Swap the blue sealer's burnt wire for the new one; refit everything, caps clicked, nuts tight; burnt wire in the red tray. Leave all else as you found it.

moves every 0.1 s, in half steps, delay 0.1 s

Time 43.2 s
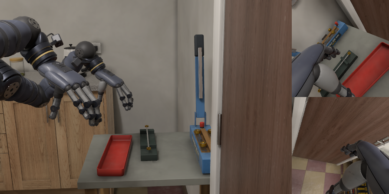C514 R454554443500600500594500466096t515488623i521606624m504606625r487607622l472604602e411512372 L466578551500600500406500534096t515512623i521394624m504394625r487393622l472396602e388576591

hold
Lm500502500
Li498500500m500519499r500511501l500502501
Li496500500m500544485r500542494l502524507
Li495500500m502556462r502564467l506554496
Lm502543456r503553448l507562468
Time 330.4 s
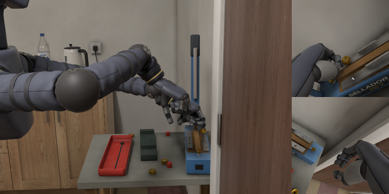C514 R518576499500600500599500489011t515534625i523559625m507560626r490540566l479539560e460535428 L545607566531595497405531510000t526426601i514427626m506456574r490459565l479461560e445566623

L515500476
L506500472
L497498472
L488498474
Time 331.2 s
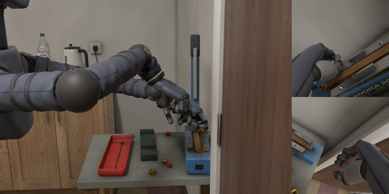C514 R519576499500600500599500489011t515534625i523559625m507560626r490540566l479539560e460535428 L545607558531595497405531510000t526425600i514425626m506456574r490459565l479461560e447568618

L482500525
L490500531
L503500537
L512502536
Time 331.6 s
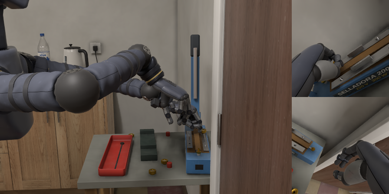C514 R518576498500600500599500489011t515534625i523559625m507560626r490540566l479539560e460535427 L540607559531595496406531511000t527426601i515428626m506456574r490459565l479461560e445567623

L522502528
L530500516
L529498498
L525498485
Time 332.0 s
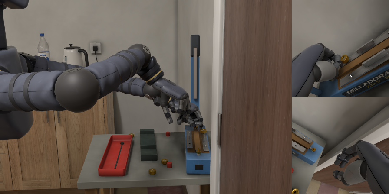C514 R518575499500600500599500489011t515534625i523559625m507560626r490540566l479539560e460535428 L544608566531595497405531510000t526426601i514430625m506456574r490459565l479461560e445567624

L515498478
L506498472
L498498471
L488498473
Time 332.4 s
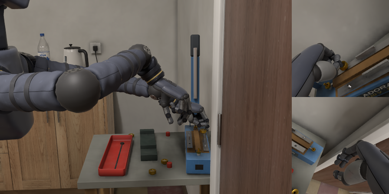C514 R518576499500600500599500489011t515534625i523559625m507560626r490540566l479539560e460535428 L548608563531595497405531510000t526425600i514426626m506456574r490459565l479461560e448567619

L480498477
L473500487
L471500502e488500521
L474500514e489496524
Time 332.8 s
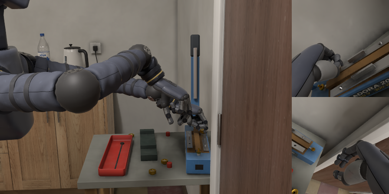C514 R518576499500600500599500489011t515534625i523559625m507560626r490540566l479539560e460535427 L544607558531595497405531510000t527425600i514427626m506456574r490459565l479461560e448568618

L485500524
L493502530
L504502535
L513502535
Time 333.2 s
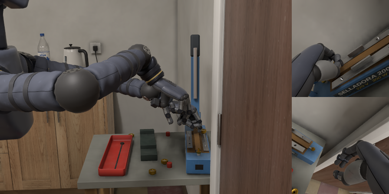C514 R518576498500600500599500489011t515534625i523559625m507560626r490540566l479539560e460535427 L540607560531595497406531511000t527425600i515429625m506456574r490459565l479461560e445567623

L521502525
L528500515
L529498498
L526498486
